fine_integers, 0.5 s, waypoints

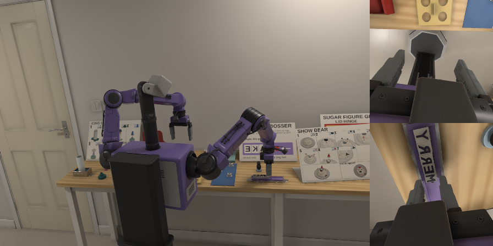R 537 -438 54, 0 0 -100, 99 17 0, 31. L 385 7 296, 0 0 -100, 0 -100 0, 94. Base. Camera -1015 -634 837, 88 38 -29, 37 -92 -9
53680,-43755,5405,20259,23997,-31,3069,38510,659,29592,31414,0,-7,9400,0,0,0

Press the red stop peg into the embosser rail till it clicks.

53671,-43758,16639,20247,24009,-46,3069,38451,703,29610,31409,-1,5,9400,15,1,-5
